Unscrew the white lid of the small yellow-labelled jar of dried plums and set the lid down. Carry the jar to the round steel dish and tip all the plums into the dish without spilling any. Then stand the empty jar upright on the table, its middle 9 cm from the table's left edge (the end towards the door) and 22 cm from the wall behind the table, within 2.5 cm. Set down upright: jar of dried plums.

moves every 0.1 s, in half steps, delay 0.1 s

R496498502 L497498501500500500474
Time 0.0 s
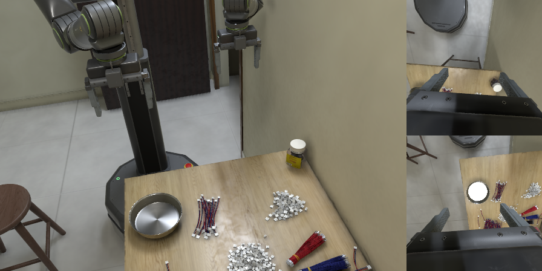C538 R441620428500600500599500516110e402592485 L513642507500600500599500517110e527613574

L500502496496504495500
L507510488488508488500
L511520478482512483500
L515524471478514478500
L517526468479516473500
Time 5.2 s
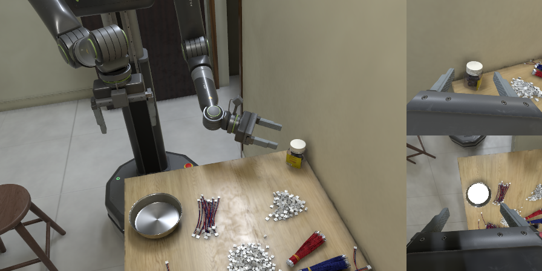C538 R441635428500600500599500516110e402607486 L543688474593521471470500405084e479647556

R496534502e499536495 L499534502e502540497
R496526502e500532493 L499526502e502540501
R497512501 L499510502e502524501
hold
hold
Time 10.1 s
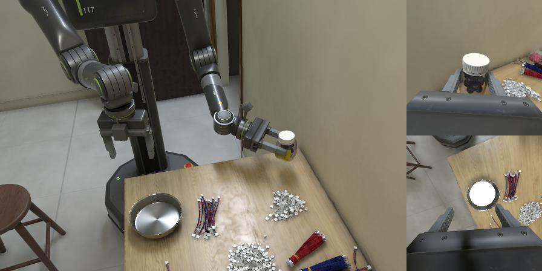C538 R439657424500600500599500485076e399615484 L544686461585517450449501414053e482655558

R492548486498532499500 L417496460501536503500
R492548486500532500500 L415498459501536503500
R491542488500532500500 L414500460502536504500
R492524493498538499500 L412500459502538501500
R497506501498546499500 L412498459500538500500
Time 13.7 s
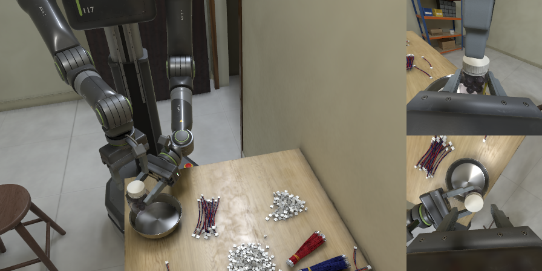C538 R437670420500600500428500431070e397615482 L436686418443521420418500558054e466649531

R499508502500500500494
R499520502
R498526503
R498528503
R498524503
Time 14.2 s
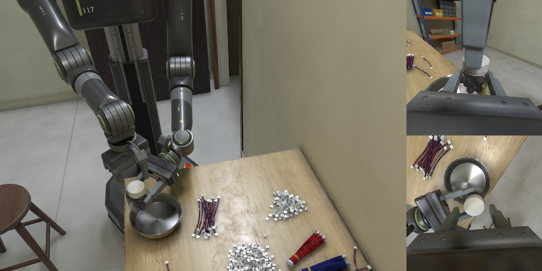C538 R437676419500600500428500431064e398613481 L436686418443521420418500558053e466649531

R498518503
R498510503 L498496503
hold
hold
R497496505500500500460
R497498505500500500460
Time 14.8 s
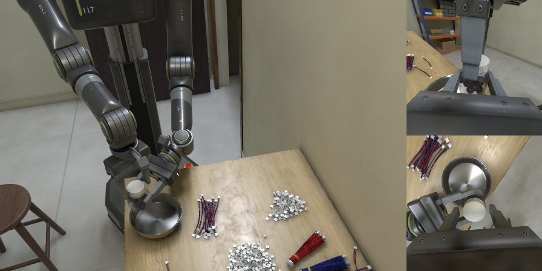C538 R437679419500600500427500431064e398612481 L436686418443521420418500558053e466649531

R497498505500500500460
hold
R497496505500500500460
R497496505500498500490
R497496505500498500490
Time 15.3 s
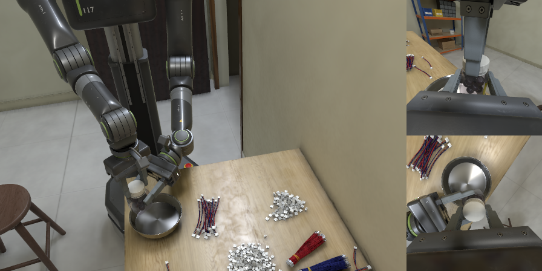C538 R437679419500600500428500431047e398612480 L436686418443521420418500558053e466649531

R497496505500500500490
hold
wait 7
R497496505500472500500
R497494505500442500500
R496496507500416500500
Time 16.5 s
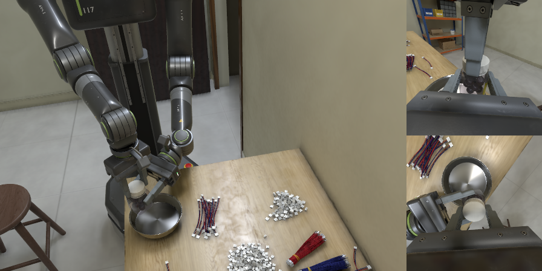C538 R437679419500600500437500422047e398612481 L436686418445521419418500557053e465649531

R497496505501398498500
R497496505500392500500
R498494503500394500500
R497496505500394500500
R497494505500394500500
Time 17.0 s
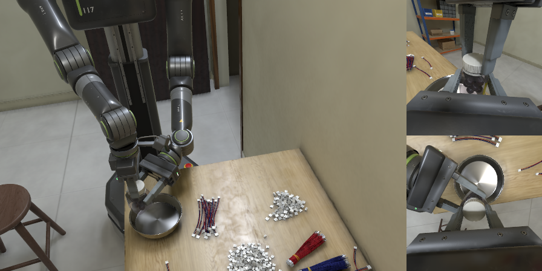C538 R437678419500600500527500404047e398613481 L436686418443521420418500558053e466649531

R497494505500396500500
R497496505500396500500
R497496505500394500500
R497496505502394501500
R497496505502394501500
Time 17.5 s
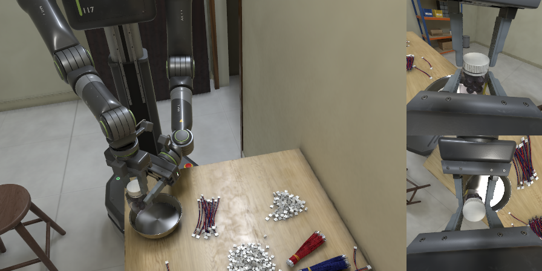C538 R437678419500600500596500472047e398613481 L436686418443520420419500558053e466649531

R497494505500394500500
R497494505500394500500
R497494505500394500500
R497496505500394500500
R497496505500394500500
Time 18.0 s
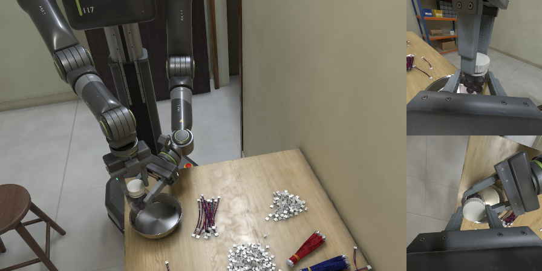C538 R437678419500600500575500566047e398613481 L436686418443520420419500558053e466649531

R497494505500396500500
R497494505500396500500
R497496505500394500500
R497496505500394500500
R497494505500396500500
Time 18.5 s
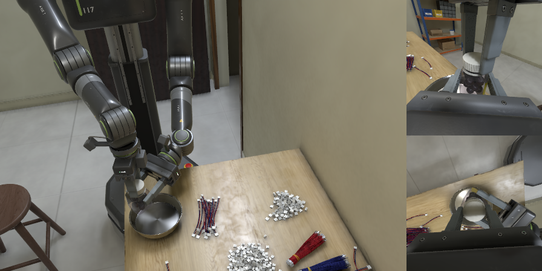C538 R437678419500600500484500599047e398613481 L436686418443520420419500558053e466649531

R498494503500396500500
R498494503500394500500
R497494505500394500500
R497496505500394500500
R495496504501394498500
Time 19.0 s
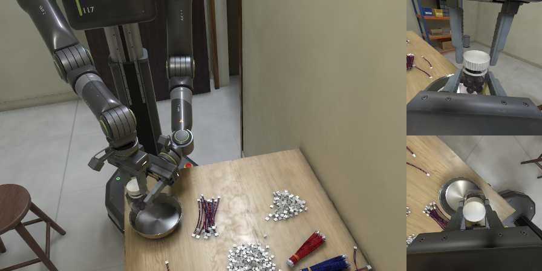C538 R437677420499600500408499539047e398613481 L436686418443521420418500558053e466649531

R498496503501396498500
R498496503500404500500
R498490503498440499500
R495484504498478499500
R495476504500496500500
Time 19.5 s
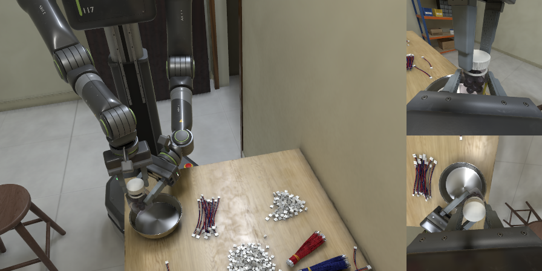C538 R437676419500600500407500464047e397614482 L436686418443521420418500558053e466649531

R497472505
R497480505
hold
R498498503
hold
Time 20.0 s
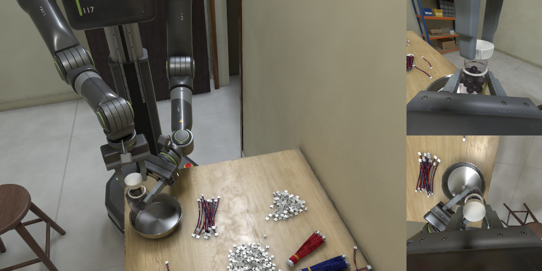C538 R437672420500600500407500463047e398614482 L436686418443521420418500558053e466649531

R497498505 L502496501
R488498521502504497500 L523496504
R478498541506508494500 L547494507501500498500
R465500563507512492500 L564492510503500499500
R458508575508514491500 L568490510504500498500
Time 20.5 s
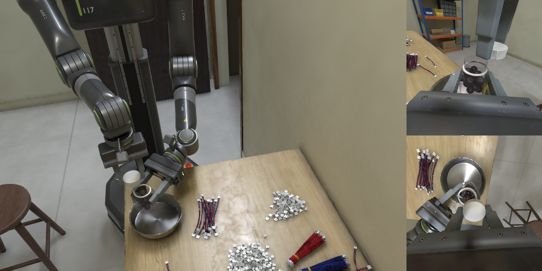C538 R435672424502600502406503466047e396620486 L442686418443522420418500558053e469649531

R465544563509510493500 L561492511
R476578540507504497500 L547494507501500498500
R489598519 L524498503
R494602506
R497592501493500503500
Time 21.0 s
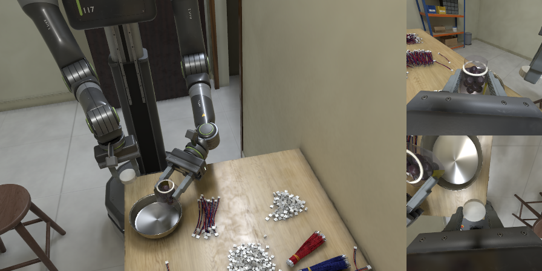C538 R428690437507599507404509473047e390634498 L456685419444524421419500558053e478649533

R497576501489502510500
R498556503489500510500
R499538502491500507500
R499522502495500504500
R499512502497500501515
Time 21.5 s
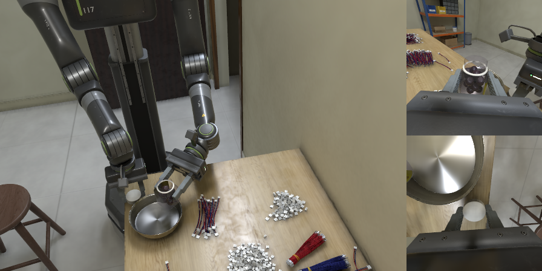C538 R428708437500600501404501473047e392632497 L456685420444524421419500558053e478649533

hold
L499496502
hold
hold
hold
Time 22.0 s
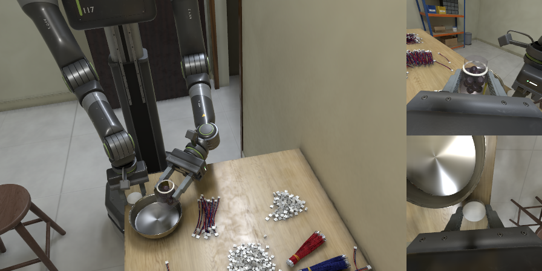C538 R428709437500600500404500473061e392632498 L456685419444524421419500558053e478649533

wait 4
R497498501
hold
R499498502
hold
hold
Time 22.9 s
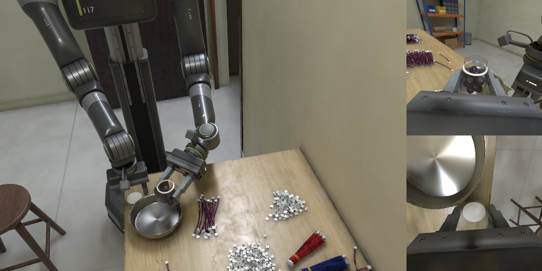C538 R428709436500600500404500473062e392632497 L456685419444524421419500558053e479649533

R496466502505500496500
R492436502509500489500 L495498501501500503500
R467432497509504489500 L479496497509496512500
R438444491507506492500 L460494493516492524500
R418466489506508494500 L452494490519492527500
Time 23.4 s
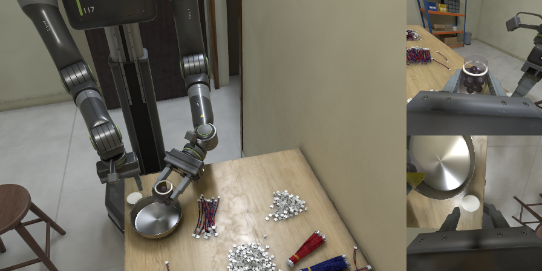C538 R422696435507600505403508476062e386636499 L452684418444524421417488555053e476649532

R410486486502512497500 L452496490520492528500
R419496487500512500500 L453494488520492528500
R438496491500508500500 L455494490520490528500
R467496497 L456496492520490528500
L459496494521492531500
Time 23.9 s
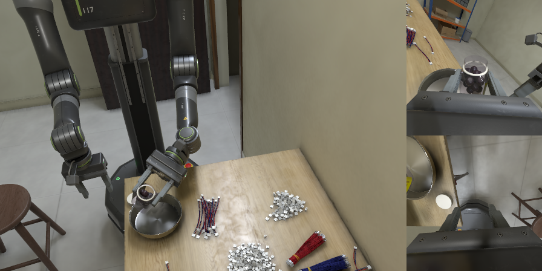C538 R404694432509599505402510484062e374640499 L439684415444524421421456543053e468648529

R499498502 L477496496530488543500
L493496500538482557500
R501498503 L499496502542480562500
L501496503545480564500
L501496503544480566500
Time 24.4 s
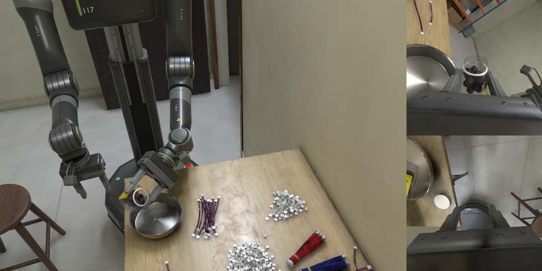C538 R404694432509599506402510484062e374640499 L436684414444524421453412507053e466648528

L501498503543480565500
L499498502544480563500
L499496502545482564500
L500496504544482566500
L501498503544480563500
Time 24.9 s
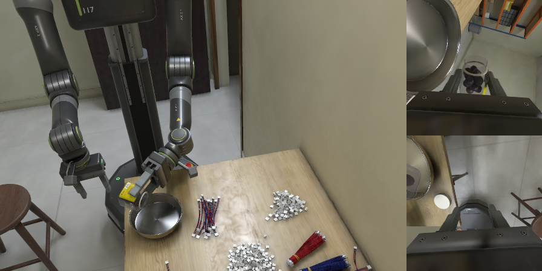C538 R404694432509599506402510484062e374640499 L436684414443524421507406466053e466648528

L501498503544480563500
L499496502544480566500
L499498502544480566500
L499498502544480563500
L500496504544480563500
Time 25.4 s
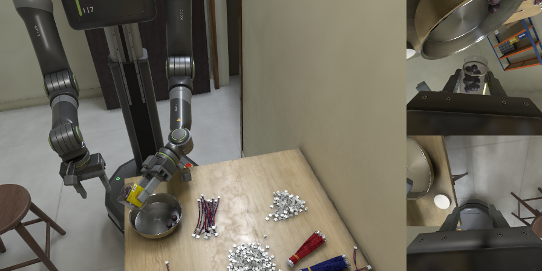C538 R404694432509599506402510484062e374640499 L436684414444524421567457439053e466648528

L500496504540482561500
L499498502526490539500
hold
L501496503
hold
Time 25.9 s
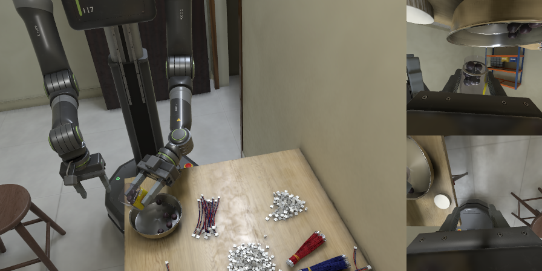C538 R404694432509599506402510484062e374640499 L436684414444524421580491440053e466648528

L500498504500500500500
hold
hold
L499496502
hold
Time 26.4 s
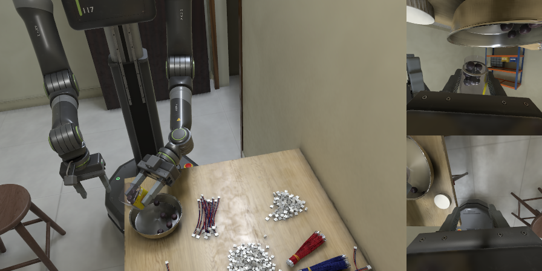C538 R404694432509599506402510484062e374640499 L436684415444524421580492440053e466648528

R502500501
hold
hold
hold
L499498502475510464500
L501498503448522427500
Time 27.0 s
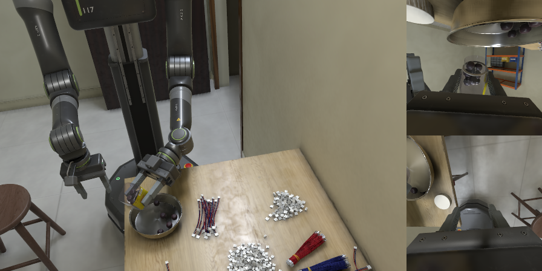C538 R404694432509599506402510484062e374640499 L436684414444524421579487440053e466648528

L501496503442526414500
L501496503442526414500
L498498503440526413500
L499498502440526413500
L499498502440526413500
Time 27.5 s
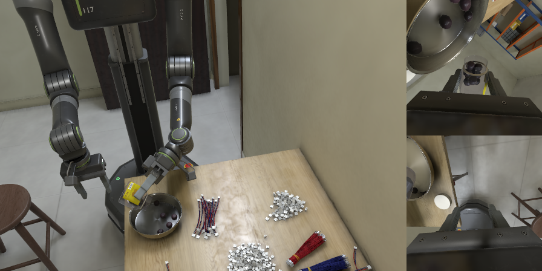C538 R404694432509599506402510484062e374640499 L436684414444524421528416454053e466648528

L501496503440526413500
L501496503439526415500
L498498503439526415500
L499498502440526413500
L501498503446524419500
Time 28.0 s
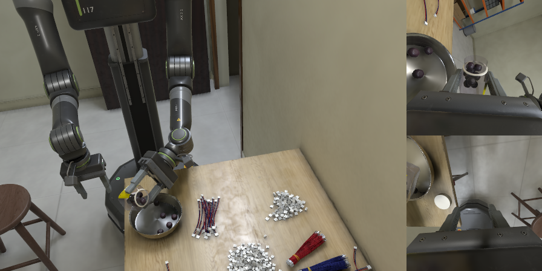C538 R404694432509599506402510484062e374640499 L436684414444524421441421518053e466648528

L501496503467516450500
L500496504493504489500
L499496502523490535500
L499498502547478570500
L501498503558474583500
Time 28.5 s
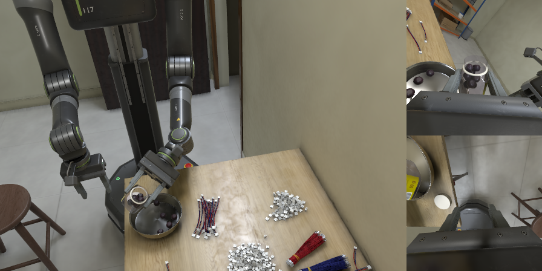C538 R404694432509599506402510484062e374640499 L436684414444524421434430526053e466648528

L500498504558474586500
L499496502558474586500
L499496502560474587500
L499496502558474586500
L501498503558474586500
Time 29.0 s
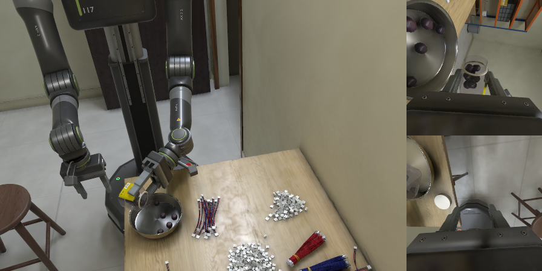C538 R404694432509599506402510484062e374640499 L436684414444524421508406466053e466648528

L500498504560474587500
L501498503560474587500
L499496502560474587500
L499496502555476579500
L499496502533486550500
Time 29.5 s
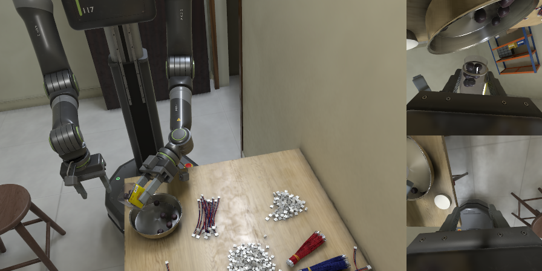C538 R404694432509599506402510484062e374640499 L436684414444524421575474439053e466648528

hold
L501498503
L500498504500500500500
hold
hold
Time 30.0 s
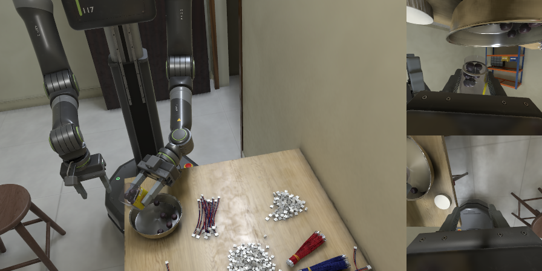C538 R404694432509599506402510484062e374640499 L436684414443524421580491440053e466648528

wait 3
L501496503
hold
L501498503
hold
hold
L501496503475510464500
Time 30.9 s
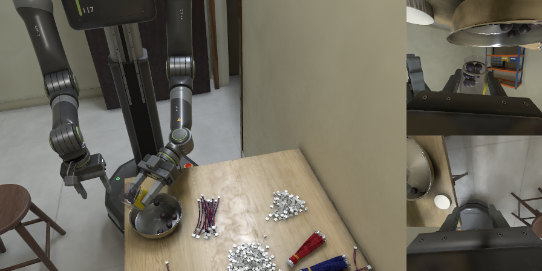C538 R404694432509599506402510484062e374640499 L436684415443524421580491440053e466648528

L501496503451522426500
L498498503442526414500
L499498502440526413500
L499498502439526415500
L501496503439526415500
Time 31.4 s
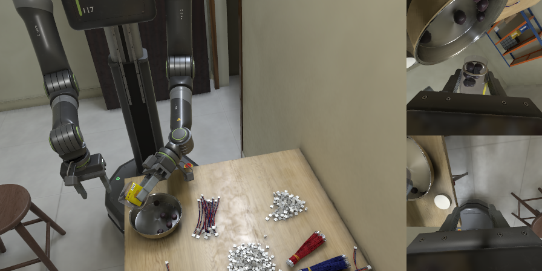C538 R404694432509599506402510484062e374640499 L436684415444524421535421450053e466648528

L501496503440526413500
L500498504440526413500
L498498503440526413500
L499498502440526413500
L499496502440526413500
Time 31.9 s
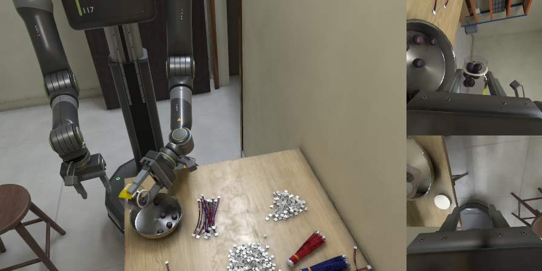C538 R404694432509599506402510484062e374640499 L436684415444524421454412506053e466648528

L501496503440526413500
L500496504441526416500
L501498503445524421500
L499498502465516449500
L499496502493504489500
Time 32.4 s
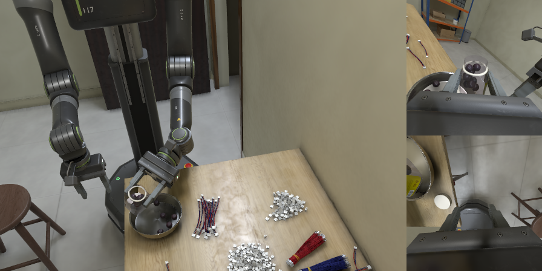C538 R404694432509599506402510484062e374640499 L436684415444524421417482553053e466648528

L501496503523490535500
L501498503547478570500
L499498502558474583500
L498498503558474586500
L498496503558474586500
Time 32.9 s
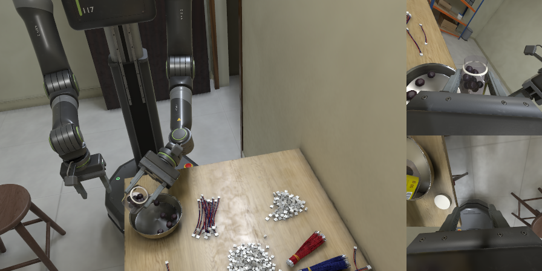C538 R404694432509599506402510484062e374640499 L436684415444524421433431526053e466648528

L501498503560474587500
L501496503560474587500
L501496503558474586500
L499498502558474586500
L499498502560474587500
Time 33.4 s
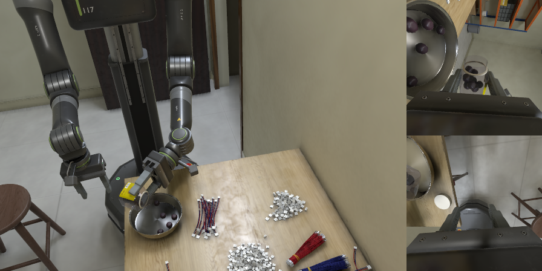C538 R404694432509599506402510484062e374640499 L436684415444524421499404471053e466648528

L499496502560474587500
L498496503560474587500
L500498504560474587500
L501498503555476579500
L501498503534486548500
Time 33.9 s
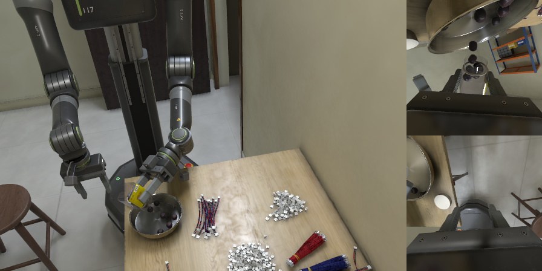C538 R404694432509599506402510484062e374640499 L436684415444524421575474439053e466648528

L499496502511494516500
hold
hold
L501498503
L501498503499500502500
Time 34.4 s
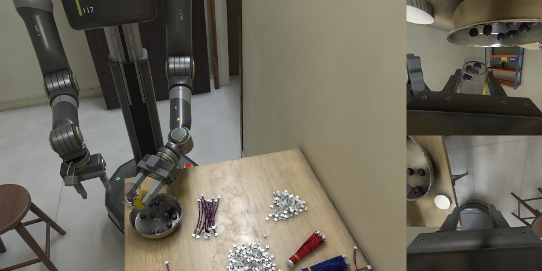C538 R404694432509599506402510484062e374640499 L436684415444524421580491441053e466648528

hold
hold
hold
hold
L499496502476512462500
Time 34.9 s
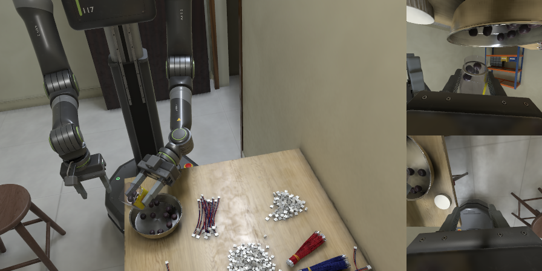C538 R404694432509599506402510484062e374640499 L436684415444524421580491441053e466648528

L499496502449522425500
L501498503442526414500
L500498504442526414500
L501496503440526413500
L499498502440526413500
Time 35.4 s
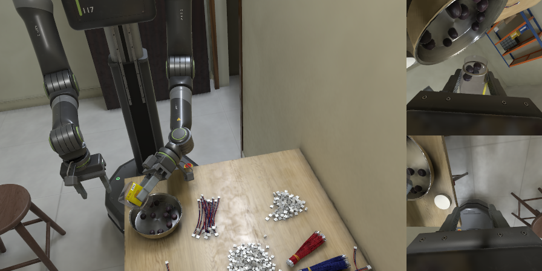C538 R404694432509599506402510484062e374640499 L436684415444524421536421450053e466648528

L499498502440526413500
L498496503440526413500
L498496503440526413500
L501498503440528413500
L501498503440528413500
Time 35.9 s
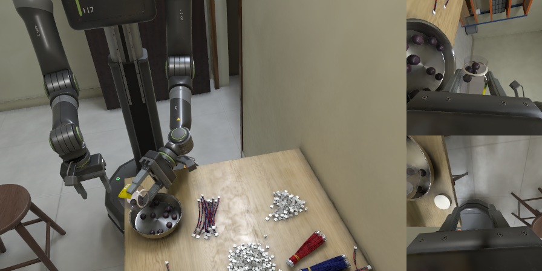C538 R404694432509599506402510484062e374640499 L436684415444524421454412506053e466648528

L501498503440526413500
L499498502441526416500
L499496502445524421500
L499496502465516449500
L498498503493504489500
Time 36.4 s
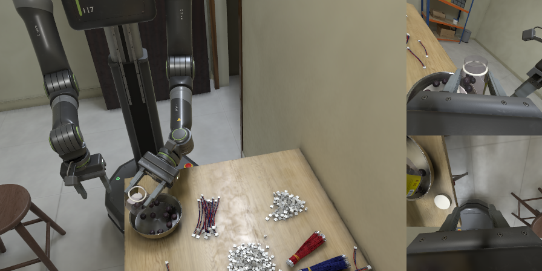C538 R404694432509599506402510484062e374640499 L436684414444524421417477552053e466648528

L501498503523490535500
L501498503547478570500
L501496503558474583500
L498496503558474586500
L498496503558474586500
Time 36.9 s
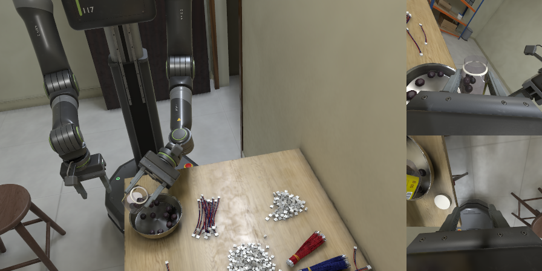C538 R404694432509599506402510484062e374640499 L436684415444524421433430526053e466648528

L499498502558474586500
L501498503560474587500
L501498503560474587500
L501498503560474587500
L499496502560474587500
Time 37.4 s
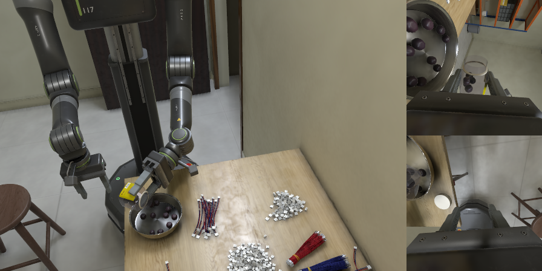C538 R404694432509599506402510484062e374640499 L436684415444524421508406466053e466648528

L499496502558474586500
L499496502558474586500
L501498503560474587500
L501498503557476580500
L500498504535486551500
